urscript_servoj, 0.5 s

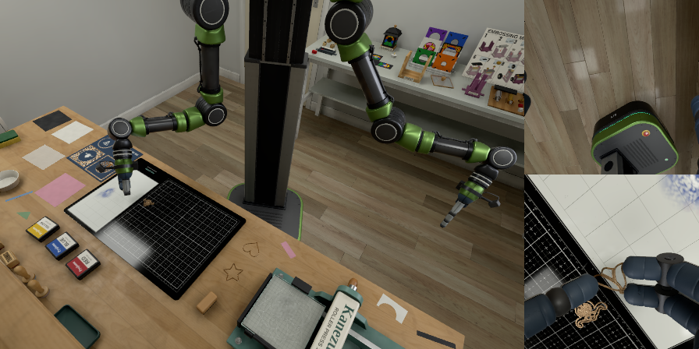R joints 49 -4 105 43 -84 94, 411 -480 57, 19 -14 -97, -82 -56 -7, 17, tips 0 -18 128, 12 16 131, -12 16 131. L joints 72 30 66 39 -108 76, 311 716 87, 1 1 -100, 76 -64 0, 126, tips 0 75 145, 12 -74 147, -12 -74 147. Torso joints 637. Base. Camera 1044 95 898, -70 -8 -71, -15 99 4
servoj([0.8605, -0.0720, 1.8304, 0.7451, -1.4592, 1.6343]) # right
rq_move(220) # right
set_thumb([0.000, -0.018, 0.128]) # right
set_index([0.012, 0.016, 0.131]) # right
set_middle([-0.012, 0.016, 0.131]) # right
servoj([1.2594, 0.5239, 1.1501, 0.6849, -1.8864, 1.3241]) # left
rq_move(0) # left
set_thumb([0.000, 0.075, 0.145]) # left
set_index([0.012, -0.074, 0.147]) # left
set_middle([-0.012, -0.074, 0.147]) # left
set_torso([0.637])
set_base([0.000, 0.000, 0.0000])

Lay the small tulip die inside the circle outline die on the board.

servoj([1.1719, -0.0400, 1.8269, 0.7465, -1.6205, 1.3569]) # right
rq_move(251) # right
set_thumb([0.000, -0.013, 0.126]) # right
set_index([0.012, 0.012, 0.129]) # right
set_middle([-0.012, 0.012, 0.129]) # right
servoj([1.2583, 0.5244, 1.1490, 0.6842, -1.8854, 1.3244]) # left
set_base([0.000, 0.000, -0.0003])
